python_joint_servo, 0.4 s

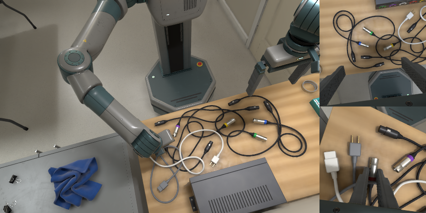R joints 96 33 -113 71 -62 79 20, 673 -244 19, -24 17 -96, -17 96 21, 17. L joints 106 24 -83 78 -79 106 -123, 668 133 286, 0 0 -100, 0 -100 0, 128. Torso joints 597. Camera 938 -221 848, -47 0 -88, 24 96 -12
right.servo_j([1.677, 0.577, -1.969, 1.237, -1.089, 1.386, 0.345])
right.gripper.move(0.017)
left.servo_j([1.847, 0.417, -1.441, 1.358, -1.371, 1.855, -2.154])
left.gripper.move(0.128)
torso.move(0.597)

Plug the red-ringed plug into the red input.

right.servo_j([1.715, 0.623, -2.000, 1.349, -1.088, 1.354, 0.394])
right.gripper.move(0.000)
left.servo_j([1.847, 0.418, -1.441, 1.360, -1.370, 1.855, -2.153])
